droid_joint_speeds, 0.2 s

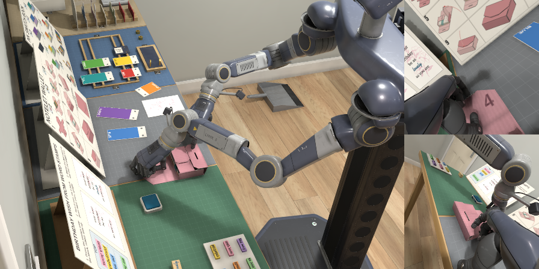R joints 73 47 -93 102 75 -50 -36, 466 -131 834, 16 22 -96, 56 79 27, 48, tips 15 3 124, 16 89 125, 6 43 75, -10 40 66, -21 39 60. L joints -9 57 -50 48 11 -71 57, 639 -32 800, -3 -1 -100, -99 -14 3, 22, tips 17 -23 106, 16 -75 109, 6 -43 74, -10 -40 66, -21 -39 60. Torso joints 544. Base. Camera 744 1200 2055, -16 -73 -66, -98 17 5

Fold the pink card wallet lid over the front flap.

[0.00, 0.00, 0.00, 0.00, 0.00, 0.00, 0.00, 0.50, 0.000, 0.000, 0.000, 0.000, 0.000, 0.000, 0.000, 0.000, 0.000, 0.000, 0.000, 0.000, 0.000, 0.000, 0.000, 0.00, 0.00, 0.00, 0.00, 0.00, 0.00, 0.00, 0.82, 0.000, 0.000, 0.000, 0.005, 0.012, -0.005, 0.000, 0.000, 0.000, 0.000, 0.000, 0.000, 0.000, 0.000, 0.000, 0.000, 0.000, 0.000, 0.00]
